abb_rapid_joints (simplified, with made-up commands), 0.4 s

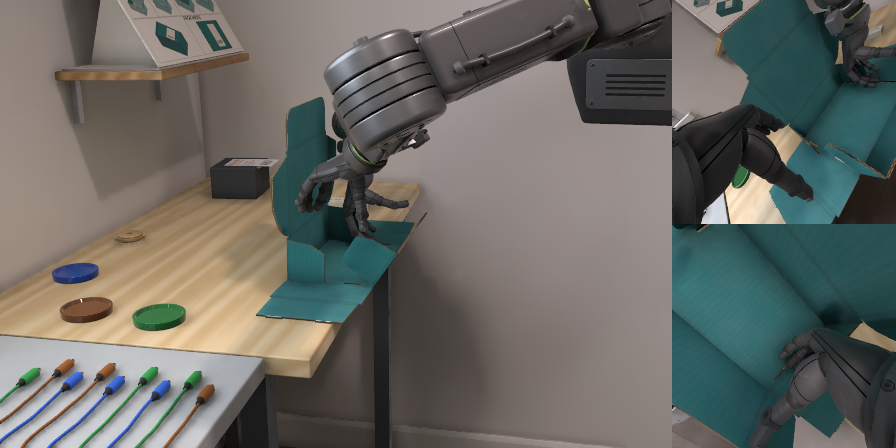R joints 77 31 -109 80 86 -66 43, 469 -147 812, -66 -9 -74, 73 11 -67, 81, tips 13 -28 91, 19 68 105, 2 67 106, -11 70 103, -24 61 92. L joints 68 54 -98 129 18 -56 79, 450 102 910, 13 -13 -98, -93 33 -17, 81, tips 13 10 103, 17 -86 105, 3 -90 105, -10 -92 102, -23 -87 86. Torso joints 757. Base. Camera 20 1153 1221, 37 -89 -28, -93 -38 -3
T_ROB_R: MoveAbsJ [76.6,30.9,-108.7,80.4,86.1,-66.4,43.2], v10, fine, tool0;
T_ROB_R: g_MoveTo 80.6;
T_ROB_R: Set_thumb [12.8,-28.4,91.4];
T_ROB_R: Set_index [19.2,68.5,105.0];
T_ROB_R: Set_middle [1.5,67.3,105.6];
T_ROB_R: Set_ring [-10.6,69.9,103.4];
T_ROB_R: Set_little [-23.5,60.9,92.2];
T_ROB_L: MoveAbsJ [68.1,53.6,-98.2,128.6,17.8,-56.4,79.0], v10, fine, tool0;
T_ROB_L: g_MoveTo 80.6;
T_ROB_L: Set_thumb [12.9,10.2,103.3];
T_ROB_L: Set_index [17.2,-85.7,105.3];
T_ROB_L: Set_middle [3.5,-90.0,105.2];
T_ROB_L: Set_ring [-10.5,-91.8,101.9];
T_ROB_L: Set_little [-23.3,-87.3,86.0];
Set_torso [757.0];
Set_base [0.0,0.0,0.0];

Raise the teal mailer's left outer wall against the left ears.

T_ROB_R: MoveAbsJ [76.2,30.3,-108.9,79.3,86.6,-67.0,42.4], v20, fine, tool0;
T_ROB_R: g_MoveTo 80.4;
T_ROB_R: Set_index [14.4,72.9,106.0];
T_ROB_R: Set_middle [8.3,75.2,104.5];
T_ROB_R: Set_ring [-9.2,67.7,103.5];
T_ROB_R: Set_little [-23.5,60.8,92.2];
T_ROB_L: MoveAbsJ [60.0,51.6,-95.0,135.8,13.6,-62.8,98.8], v200, fine, tool0;
T_ROB_L: g_MoveTo 80.3;
T_ROB_L: Set_thumb [12.6,9.9,103.8];
T_ROB_L: Set_index [17.5,-88.5,104.1];
T_ROB_L: Set_middle [3.4,-89.7,104.4];
T_ROB_L: Set_ring [-10.4,-90.0,102.3];
T_ROB_L: Set_little [-23.6,-87.5,86.1];
Set_torso [755.6];
Set_base [0.0,0.1,0.0];
